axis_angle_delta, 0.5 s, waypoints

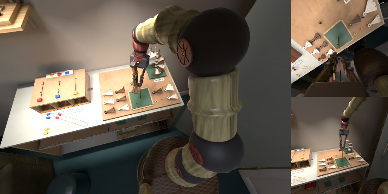R 503 135 254, -22 13 -97, -51 -86 0, 17. Camera 43 180 875, 49 -10 -86, -19 -98 0

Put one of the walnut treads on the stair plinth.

position: 1.8 -1.0 -0.5; rotation: -0.22 -0.65 -0.73 0.6; gripper: 0.0
